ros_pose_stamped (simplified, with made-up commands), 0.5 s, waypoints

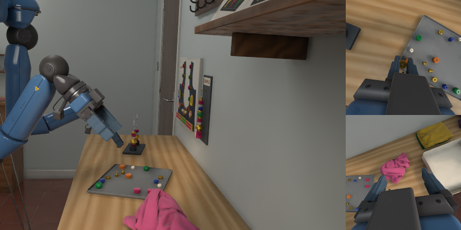R 536 -230 315, 70 0 -71, 0 -100 0, 94. L 445 391 118, 56 11 -82, 20 -98 0, 22. Camera 720 -1113 515, -2 99 -16, 100 3 5
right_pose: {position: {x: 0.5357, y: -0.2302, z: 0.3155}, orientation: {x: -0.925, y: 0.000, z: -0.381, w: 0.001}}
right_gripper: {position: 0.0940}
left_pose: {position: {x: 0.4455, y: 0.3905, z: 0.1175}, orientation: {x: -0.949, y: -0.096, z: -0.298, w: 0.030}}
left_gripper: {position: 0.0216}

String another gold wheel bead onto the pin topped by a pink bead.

right_pose: {position: {x: 0.5357, y: -0.2300, z: 0.3156}, orientation: {x: -0.925, y: 0.000, z: -0.381, w: 0.001}}
left_pose: {position: {x: 0.4599, y: 0.5542, z: 0.2131}, orientation: {x: -0.947, y: -0.121, z: -0.297, w: 0.037}}
left_gripper: {position: 0.0001}
